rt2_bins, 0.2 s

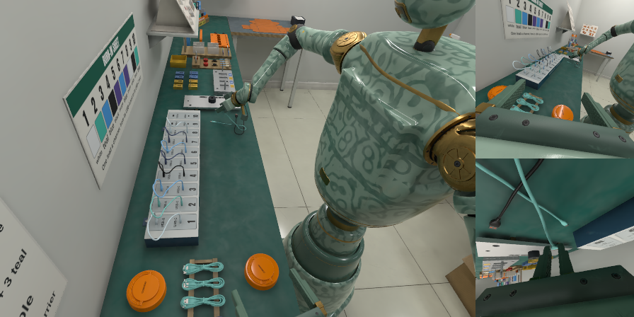R 403 -573 66, 51 -51 -69, 71 71 0, 14. L 408 312 227, 22 -95 -21, -97 -23 -1, 110. Base. Camera 532 495 717, -17 -73 -66, -99 15 9

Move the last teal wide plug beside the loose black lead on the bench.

0 112 114 129 129 129 81 255 128 128 128 128 128 128 0 128 128 128
